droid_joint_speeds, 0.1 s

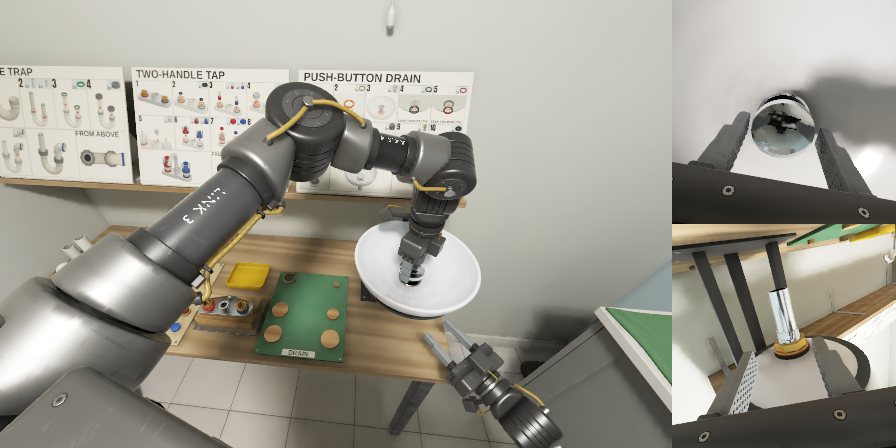R joints 7 34 -40 107 -8 5 30, 492 -92 893, 62 79 0, -79 62 0, 56. L joints 107 -5 -114 73 -70 23 58, 565 1 1007, 0 0 -100, 94 -34 0, 67. Torso joints 763. Base. Head 21 40. Camera 130 31 1469, 72 28 -64, 36 -93 0

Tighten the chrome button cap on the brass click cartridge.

[0.00, 0.01, 0.00, 0.02, 0.00, -0.02, 0.01, 0.50, 0.06, -0.01, -0.08, 0.05, 0.08, 0.06, 2.12, 0.39, -0.006, 0.000, 0.000, 0.00, 0.00, 0.00]
